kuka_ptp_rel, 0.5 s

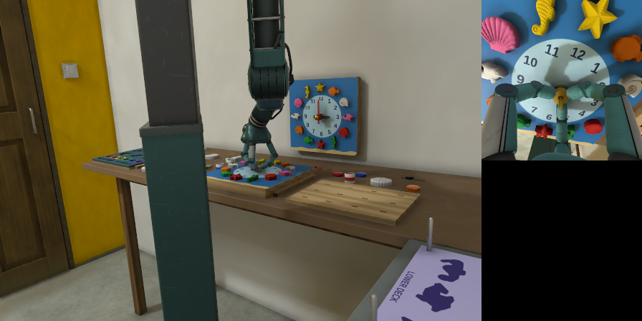R joints -78 4 81 32 -59 124, 108 368 35, 0 0 -100, 55 -83 0, 20, tips 0 -19 136, 15 9 136, -15 9 136. Torso joints 827. Base. Camera -71 -733 325, 11 97 -22, 99 -13 -6

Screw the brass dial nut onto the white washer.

PTP_REL {A1 -0.12, A2 -0.17, A3 0.10, A4 -0.30, A5 0.91, A6 1.33}
GRIP(20.1)
SET_thumb({thumb_x 0.0, thumb_y -7.0, thumb_z 3.3})
SET_index({index_x 9.0, index_y 7.0, index_z 6.4})
SET_middle({middle_x -8.8, middle_y 7.9, middle_z 6.4})
